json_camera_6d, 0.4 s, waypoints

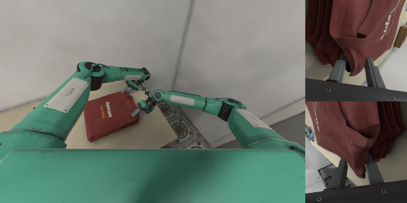R -112 91 672, -74 62 26, 50 26 82, 33. L -213 -67 782, -74 63 24, -50 -28 -82, 34. Base. Head 0 55. Camera 1485, 0 -57 -82
{"right": {"position": [-0.112, 0.091, 0.672], "rotation": [-0.444, -0.741, 0.504, 0.505, 0.258, 0.824], "gripper": 0.033}, "left": {"position": [-0.213, -0.067, 0.782], "rotation": [0.448, 0.730, -0.516, -0.498, -0.275, -0.822], "gripper": 0.034}, "base": [0.000, 0.000, 0.000], "head": [0.001, 0.958]}

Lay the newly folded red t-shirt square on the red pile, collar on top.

{"right": {"position": [-0.108, 0.090, 0.674], "rotation": [-0.444, -0.740, 0.504, 0.507, 0.256, 0.823], "gripper": 0.034}, "left": {"position": [-0.208, -0.069, 0.784], "rotation": [0.448, 0.734, -0.510, -0.500, -0.268, -0.824], "gripper": 0.034}, "base": [0.000, 0.000, 0.000], "head": [0.001, 0.957]}
